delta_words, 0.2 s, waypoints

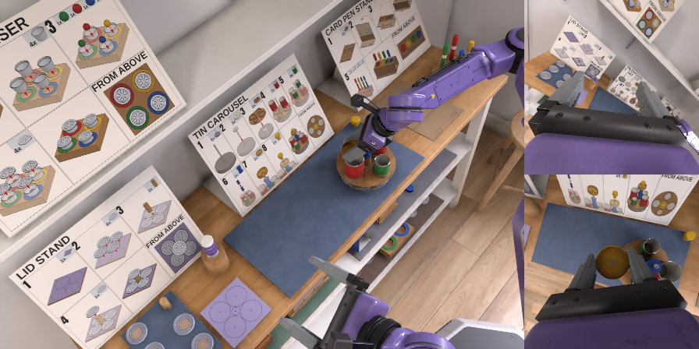R 98 966 808, -54 82 20, 36 0 93, 57. L -36 695 296, -72 26 65, 51 -44 74, 94. Camera 1173, -12 79 61, 99 15 0

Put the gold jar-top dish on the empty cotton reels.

R right 31 up 21 away 45 cw 3 tipright 1 close 11 L right 0 tipaway 0
